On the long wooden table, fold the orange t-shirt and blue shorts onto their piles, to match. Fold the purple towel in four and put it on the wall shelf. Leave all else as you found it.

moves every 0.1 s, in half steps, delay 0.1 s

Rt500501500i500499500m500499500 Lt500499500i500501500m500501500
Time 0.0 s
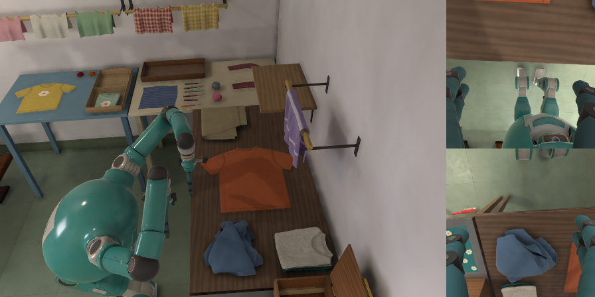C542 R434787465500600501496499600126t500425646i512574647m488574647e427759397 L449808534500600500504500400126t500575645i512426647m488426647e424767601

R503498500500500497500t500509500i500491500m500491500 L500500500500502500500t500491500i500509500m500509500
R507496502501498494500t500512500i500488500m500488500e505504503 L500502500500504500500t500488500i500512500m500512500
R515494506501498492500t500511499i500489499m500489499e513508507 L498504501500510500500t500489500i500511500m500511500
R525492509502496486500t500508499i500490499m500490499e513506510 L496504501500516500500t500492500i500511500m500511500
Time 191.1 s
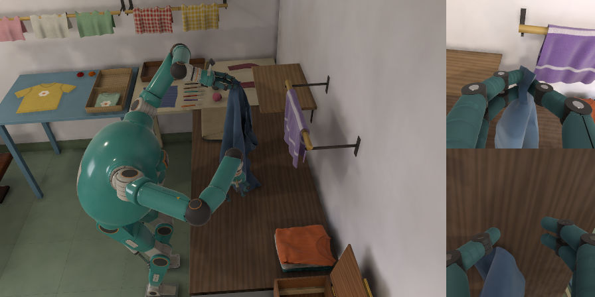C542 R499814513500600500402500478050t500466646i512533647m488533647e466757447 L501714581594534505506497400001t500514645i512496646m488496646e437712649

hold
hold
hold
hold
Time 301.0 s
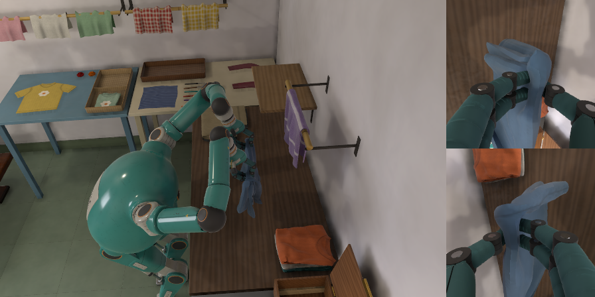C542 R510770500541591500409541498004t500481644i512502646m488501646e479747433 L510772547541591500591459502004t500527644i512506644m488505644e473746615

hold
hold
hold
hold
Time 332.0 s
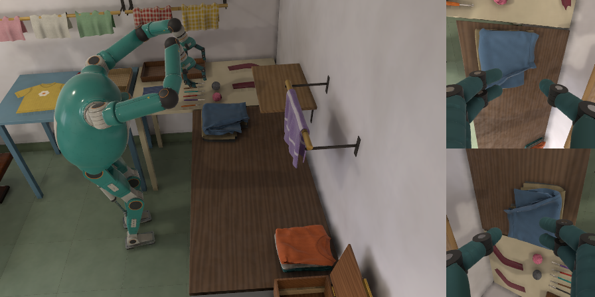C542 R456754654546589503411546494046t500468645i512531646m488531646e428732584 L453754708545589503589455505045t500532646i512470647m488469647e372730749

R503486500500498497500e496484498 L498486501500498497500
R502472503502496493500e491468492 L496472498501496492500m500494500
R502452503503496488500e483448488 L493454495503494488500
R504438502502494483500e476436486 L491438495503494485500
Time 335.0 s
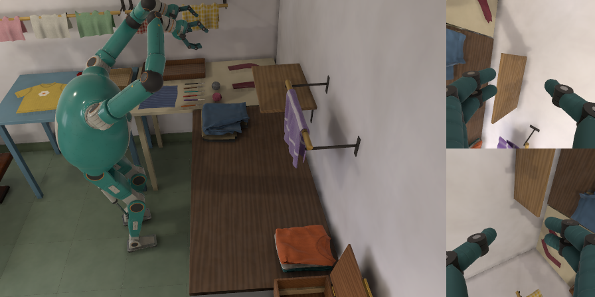C542 R465696652581553525450585485059t500461645i512537646m488538646e417704574 L451696700581553525551415516060t500539646i512462647m488462647e369706737

B507479494
B508477494
B509475494
B510472493
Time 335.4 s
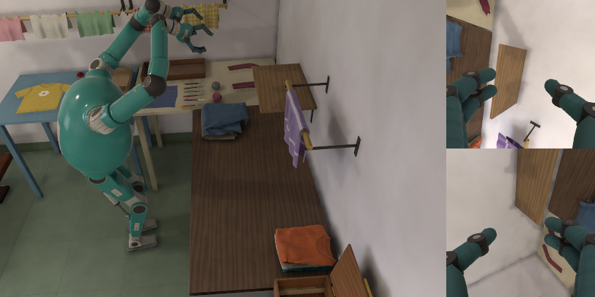C542 R471696642582553524449585485059t500461645i512537646m488538646e422704565 L457696691582553523551415515060t500539646i512462647m488462647e376706728

B511470492
B511469491
B512467491
B512465491
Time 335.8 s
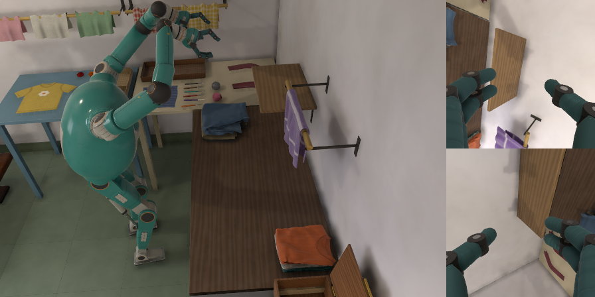C542 R481696626582553522449585487059t500461645i512537646m488538646e430704548 L468696674582553521551415513060t500539646i512462647m488462647e389706713

B513464490
B513463490
B514463490
B514462490
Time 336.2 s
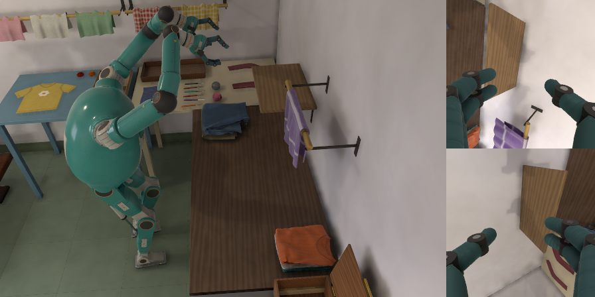C542 R489696610583553520449585488059t500461645i512537646m488538646e435704536 L478696659583553519552415512060t500539646i512462647m488462647e399706701

B514461489
B514460489
B514460489
B514459489
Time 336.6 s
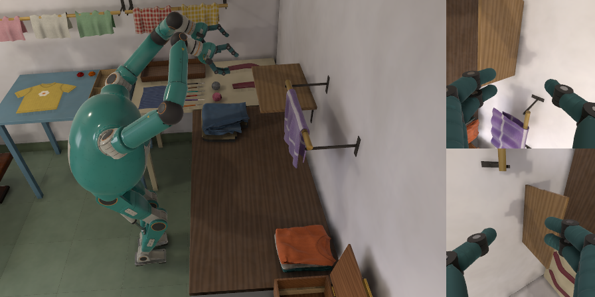C542 R500696587583553517448585490059t500461645i512537646m488538646e445704513 L491696637583553516552415510060t500539646i512462647m488462647e415706680

L500500500 B514459489
B514460490
B514461490
B514462490
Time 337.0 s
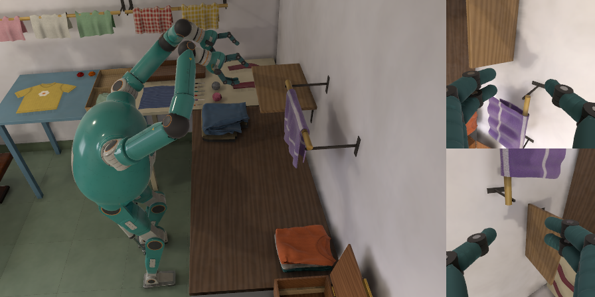C542 R510696567584553514448585492059t500461645i512537646m488538646e452704494 L502696616584553513552415508060t500539646i512462647m488462647e427706661

B514463490
B513464490
B512465490
B512467491
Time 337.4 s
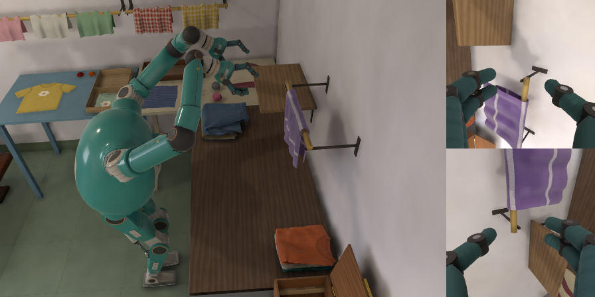C542 R517696550584553512448585493059t500461645i512537646m488538646e456704481 L510696599584553511552415507060t500539646i512462647m488462647e435706649

B512468492
B511470492
B510472492
B509474493
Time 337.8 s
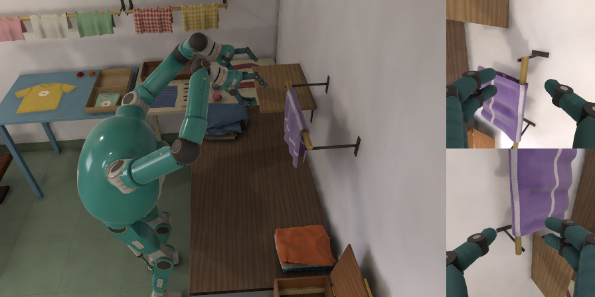C542 R523696533584553510448585495059t500461645i512537646m488538646e461704466 L518696583584553509553415506060t500539646i512462647m488462647e444706634

B508477494
B508479494
B507481495
B506483496
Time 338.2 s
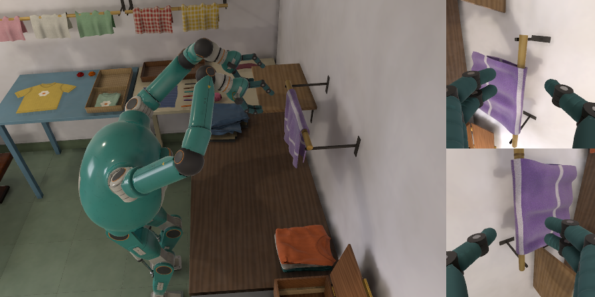C542 R528696520585553508448585496059t500461645i512537646m488538646e464704454 L523696570585553507553415505060t500539646i512462647m488462647e451706623

B505486496
B504489497
B503492498
B502494498
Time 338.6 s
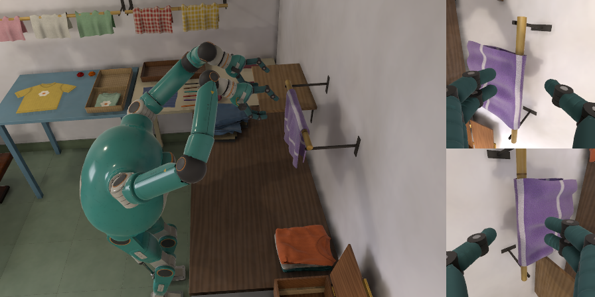C542 R531696511585553507448585496059t500461645i512537646m488538646e466704446 L527696561585553506553415504060t500539646i512462647m488462647e455706615

hold
hold
hold
hold
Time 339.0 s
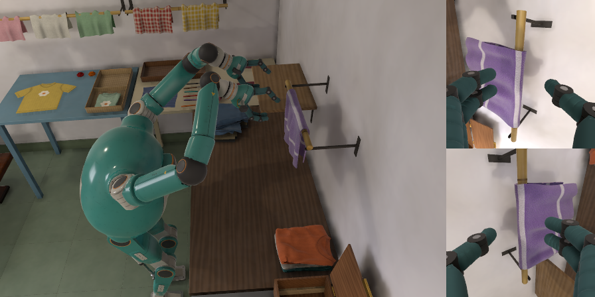C542 R531696510585553507447585496059t500461645i512537646m488538646e466704445 L528696560585553506553415504060t500539646i512462647m488462647e456706614

hold
hold
R503502498 L502502499
R506502498 L504502499
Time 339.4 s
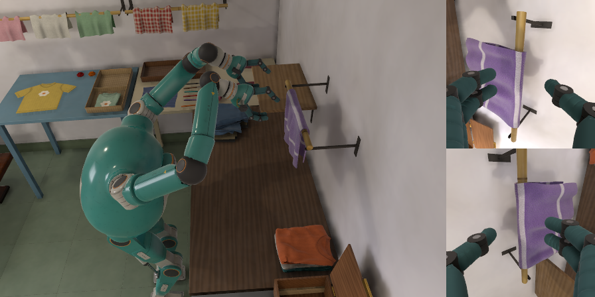C542 R531696510585553507447585496059t500461645i512537646m488538646e466704445 L528696560585553506553415504060t500539646i512462647m488462647e456706614

R512506496 L513506497
R517510492500500503500 L519510495500500503500
R524514489 L523514494
R529516488500500503500 L528516493500500503500
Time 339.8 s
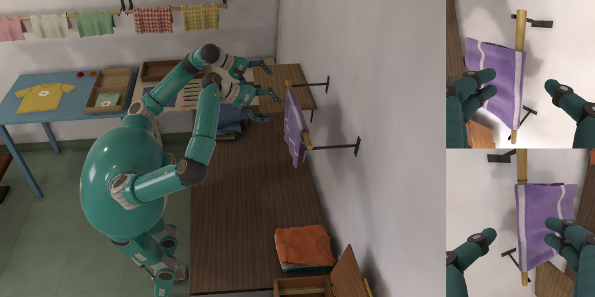C542 R534698509584554506446584496059t500461645i512537646m488538646e467705445 L530697560584554506554416504060t500539646i512462647m488462647e457707613

R530516489500502503500 L531518494500500503500
R531516491500502503500 L532518495500500503500
R529518492500500503500 L529518495500502503500
R529518492500500503500 L529518495501502504500
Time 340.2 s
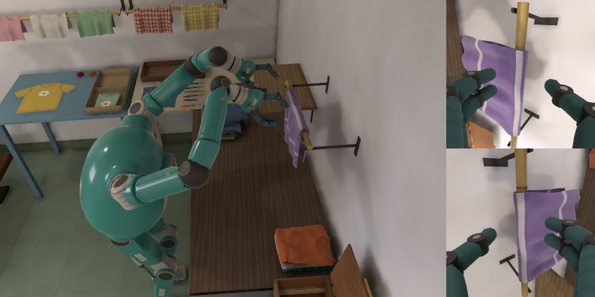C542 R540701507583555506445583497059t500461645i512537646m488538646e469707445 L536701559583556506555417504060t500539646i512462647m488462647e459709611

R528518493500500503500 L530518497
R529520495501500504500 L529520498500500503500
R530520497500500503500 L530520499
R530518499500500503500 L531518501500500503500
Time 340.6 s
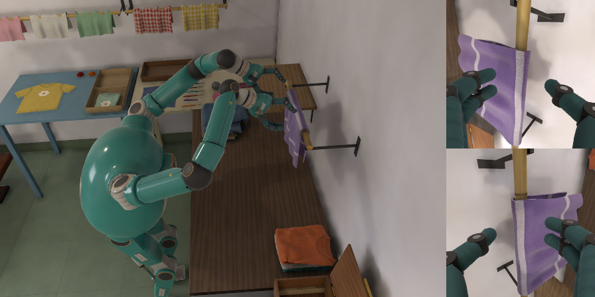C542 R547705505581558506442582497059t500461645i512537646m488538646e471710446 L543705558581558505558419504060t500539646i512462647m488462647e462711607

R530520502 L528520501
R528520503 L527520502
R527520502 L530520502
R527520502 L530520502
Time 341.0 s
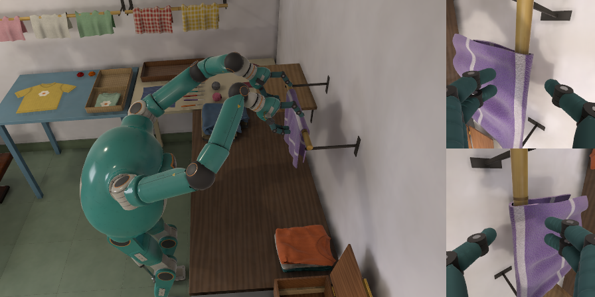C542 R553710506581559506441581496059t500461645i512537646m488538646e473713448 L550710558581559505559419504060t500539646i512462647m488462647e464714605

R530522502 L528522501
R527520502 L527520502
R524518502 L522518503
R518514501 L517514502
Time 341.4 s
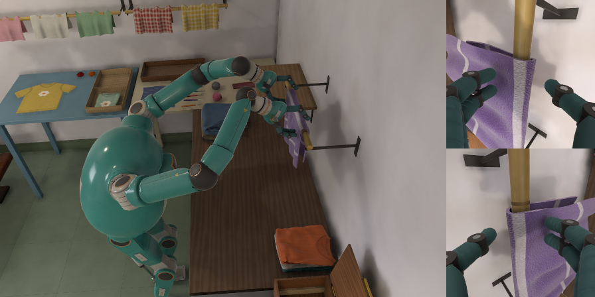C542 R559714506581559506441581496059t500461645i512537646m488538646e475716450 L556714559581559505559419504060t500539646i512462647m488462647e466716604

R511510501 L513510500
R507504502 L507506499
R503502500 L503502500
hold
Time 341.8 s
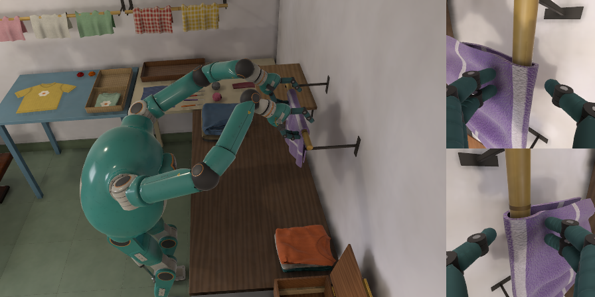C542 R562716506581559506441581496059t500461645i512537646m488538646e475716451 L558716559581559505559419504060t500539646i512462647m488462647e467717603

hold
R500500500
hold
hold
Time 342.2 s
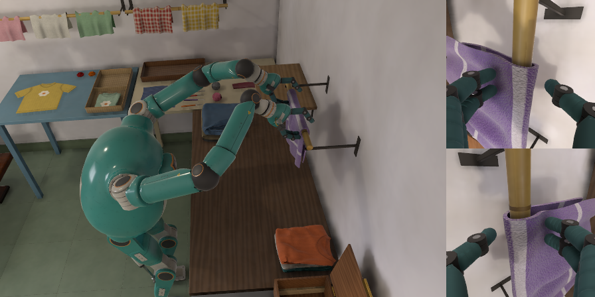C542 R562716506581559506442581496059t500461645i512537646m488538646e475716450 L558716559581559505559419504060t500539646i512462647m488462647e467717603

hold
hold
hold
Rt500504500i500496500m500496500 Lt500496500i500504500m500504500
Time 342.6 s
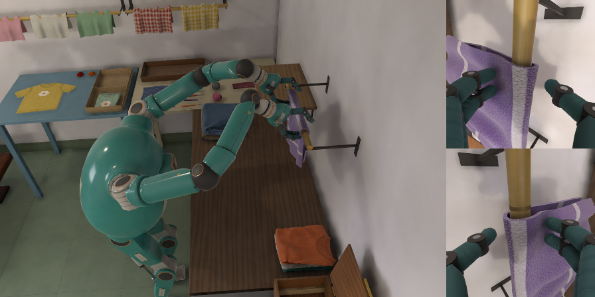C542 R562716506581559506441581496059t500461645i512537646m488538646e475716450 L558716559581559505559419504060t500539646i512462647m488462647e467717603

Rt500505500i500495500m500495500 Lt500495500i500505500m500505500
Lt500495500i500505500m500505500
Rt500504500i500495500m500495500 Lt500495500i500505500m500505500
Rt500504500i500495500m500495500 Lt500495500i500506500m500505500
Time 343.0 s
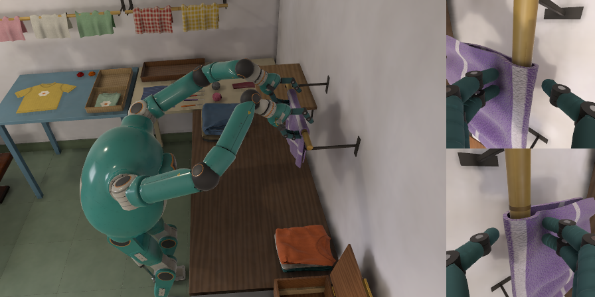C542 R562716506581559506441581496050t500466645i512533646m488533646e475716450 L558716559581559505559419504050t500534646i512466647m488467647e467717603

Rt500504500i500495500 Lt500495500i500506500m500506500
Rt500504500i500495500m500495500 Lt500495500i500506500m500506500
Rt500504500i500495500m500495500 Lt500495500i500506500m500506500
Rt500504500i500495500 Lt500495500i500506500m500506500
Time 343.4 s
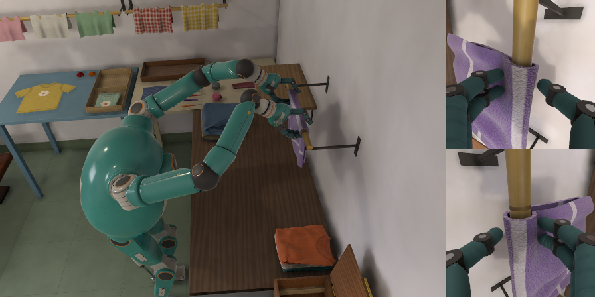C542 R562716506581559506441581496040t500470645i512527646m488528646e475716450 L558716559581559505559419504038t500528646i512473647m488473647e467717603

Rt500504500i500495500m500496500 Lt500495500i500506500m500506500
Rt500504500i500495500m500496500 Lt500495500i500506500m500506500
Rt500504500i500495500m500496500 Lt500495500i500507500m500506500
Rt500504500i500495500m500496500 Lt500494499i500507499m500507499
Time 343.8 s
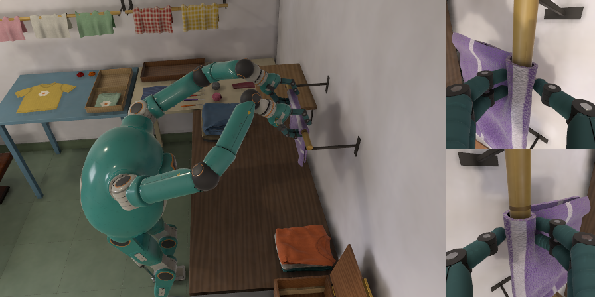C542 R562716506581559506442581496030t500475645i512522647m488523646e475716450 L558716559581559505559419504028t500523646i512478648m488478647e467717603

Rt500504500i500495500m500496500 L502500499t500493499i500508499m500508499
Rt500504500i500495500m500495500 Lt500497499i500505499m500504499
Rt500504500i500494499m500495500 Lt500493498i500507498m500506498
Rt500505500i500493499m500495500 Lt500490497i500510497m500509497
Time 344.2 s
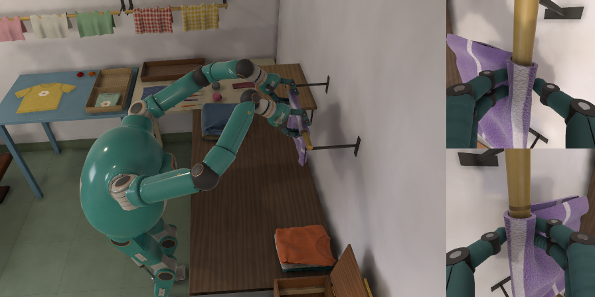C542 R561716506581559506441581496025t500478646i512520647m488520647e475716450 L558716559581559505559419504027t500523646i512479648m488479648e467717603

Rt500501500i500493499m500494500 Lt500488496i500511496m500511496
Ri500498499m500493499
Rm500492499 Lm500510497
Rt500504499i500495499m500496499
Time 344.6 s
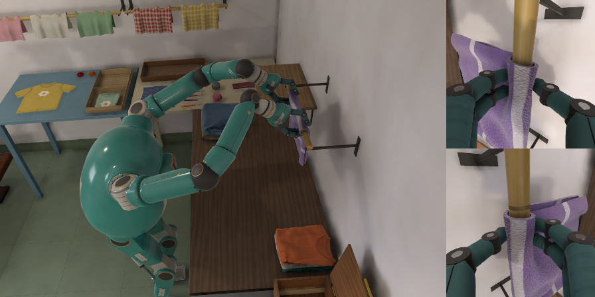C542 R561716506581559506441581496024t500477646i512519648m488518648e475716450 L558716559581559505559419504025t500522646i512480647m488480647e467717603

Rt500507498i500492498m500494498
Rt500510497i500490497m500491497
Rt500511496i500490496m500490496
hold
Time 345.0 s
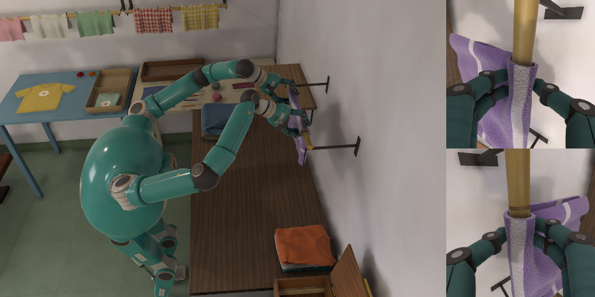C542 R561716506581559506441581496023t500479646i512519648m488518648e475716450 L558716559581559505559419504025t500522646i512480647m488480647e467717603

Ri500490497
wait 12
R500498500 L499498498
R497498500 L497498500
R496496498 L496496498
R494494499 L494494499
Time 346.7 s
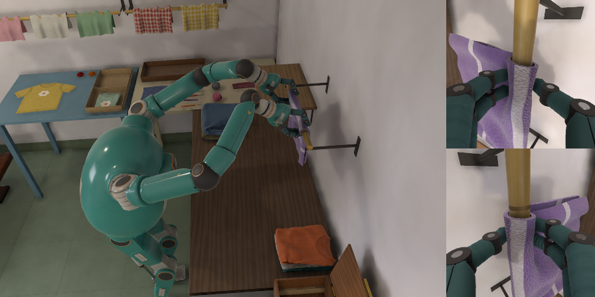C542 R562716506581559506441581496022t500479646i512519647m488518647e475716450 L558716559581559505559419504025t500522646i512480647m488480647e467717604

L493494498
R492492499 L492492499
R489492499 L492492499
R489490499 L489492499
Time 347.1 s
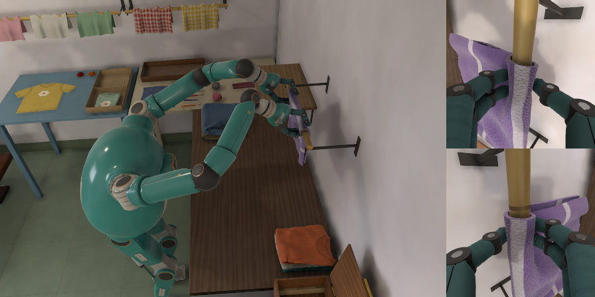C542 R561716506581559505441581496022t500479646i512519648m488518647e475716450 L558716559581559505559419504025t500522646i512480647m488479648e466717604

R487488500 L489490499
R486488498 L489490499
R484488500 L489492499
R484488500 L490494500
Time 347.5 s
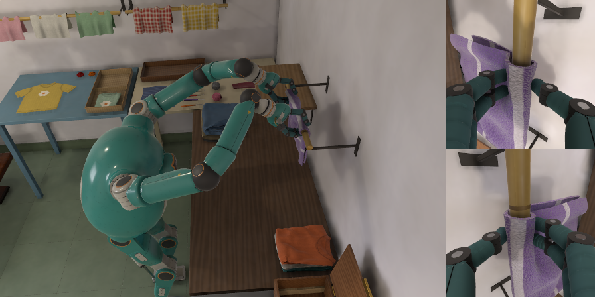C542 R561716506581559505441581496023t500479646i512519648m488519648e475716450 L557715559581559505559419504024t500520645i512480647m488479648e466716604

R484486500500500500500 L493496501
R484488500 L494498499
R487488500 L496498501
R490492500 L497500502
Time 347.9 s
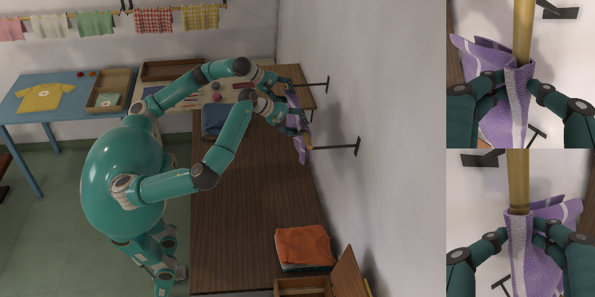C542 R559714506581559505441581496023t500480645i512520648m488520648e475715450 L555713558581559505559419504013t500514643i512483646m488483646e466715604

R494496499 L500502503i500508498m500507498
R500498500 L501502502t500497499
R502500499 L501502502
R502498499t500504499 L498498501
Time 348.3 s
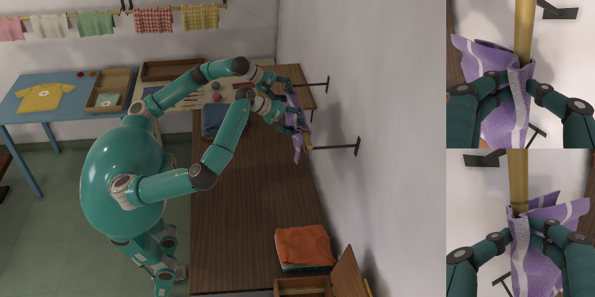C542 R557713506581559505441581496014t500485643i512517647m488516646e474715449 L554713558581559505559419504010t500513643i512486646m488486646e465715604

R502498499 L498498501t500496499i500506498
R502498499 L498498501m500504499
R500498497t500503499i500492497 L498498501m500504499
R500498497i500493498 L497496500t500496499i500505499
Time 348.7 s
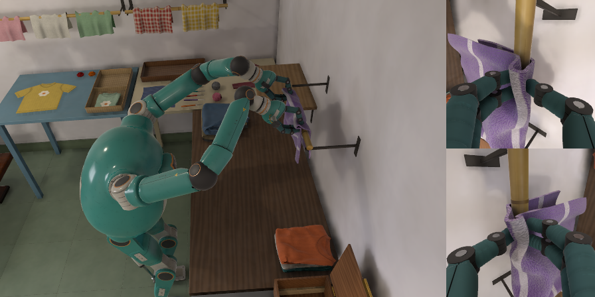C542 R556712506581559506441581496009t500487643i512513646m488513645e474714449 L553713558581559505559419504007t500512643i512488645m488489645e465715605

R499500498t500503499m500495499 L497496500i500505499
R499500498 L497498500i500505499m500503499
R499500498m500496499 L496498501t500496499
R497498500t500503499i500497499m500496499 L494496499i500505498
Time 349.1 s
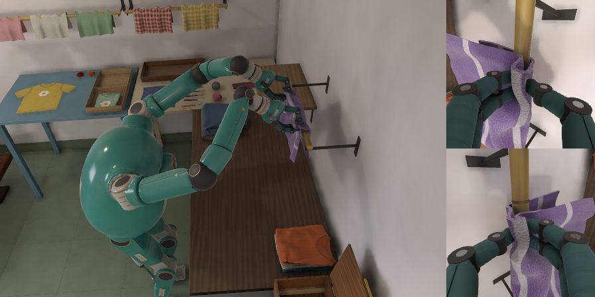C542 R556712506581559505441581496006t500487643i512510645m488511645e474714449 L553712558581559505559419504005t500512644i512489646m488490645e465715605

R497498500
R497496500 L496496498t500495498m500503499
R496496501t500503499i500497499m500496499 L494496499
R494496499
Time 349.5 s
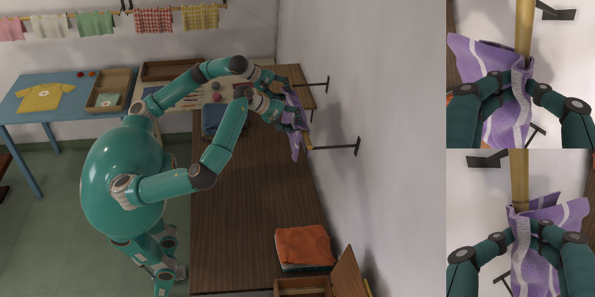C542 R556711506581559505441581496005t500488643i512509645m488510645e474714449 L552712558581559505559419504004t500511644i512490645m488490645e465714605

R494496499 L496496501i500505499
Rt500504499 L494496499
R496496501 L496494498
Re495494497 L497496500m500504499
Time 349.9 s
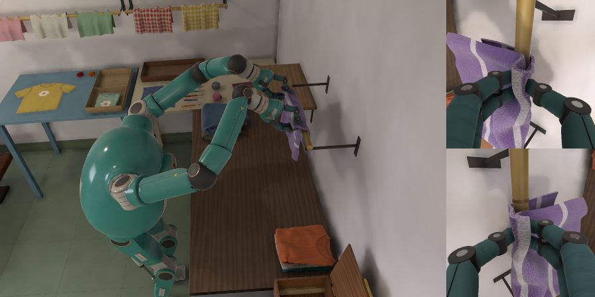C542 R554711506581559505441581496004t500488643i512509645m488509645e473714448 L551711558581559505559419504004t500511644i512490646m488490645e464714605

R494496499i500496499 L496496501
R494496499 L494496499
L494496499
R497496500t500504499m500496499 Li500505498
